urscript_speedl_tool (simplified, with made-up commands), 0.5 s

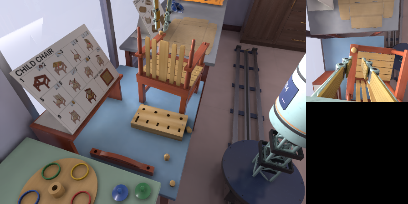R 48 414 1022, -1 100 1, 87 1 -49, 36. Base. Camera 819, 0 70 72, 100 0 0

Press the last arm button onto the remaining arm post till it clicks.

speedl(in_tool([-0.192, 0.101, -0.095, -0.01, 0.00, 0.12]), a=5)
rq_move(203)
set_base([0.000, 0.000, 0.000])
